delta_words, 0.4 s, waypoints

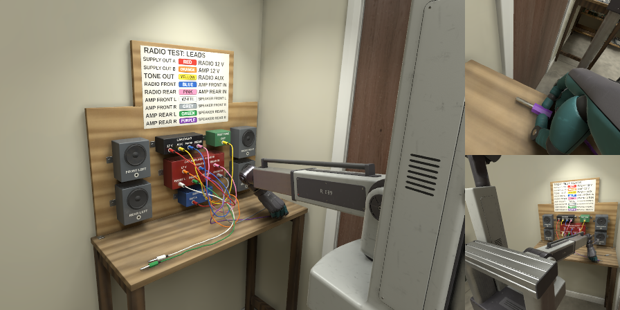R 218 573 1239, 24 91 33, 71 7 -70, 0, tips 17 37 104, 19 58 102, 7 33 79, -8 29 72, -16 30 62. Base. Camera 1419, 1 24 97, 100 -2 0

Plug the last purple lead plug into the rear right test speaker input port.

R right 2 up 28 near 2 ccw 6 open 1t503516489i503486492m500498494r500498494l500499494 B500500500
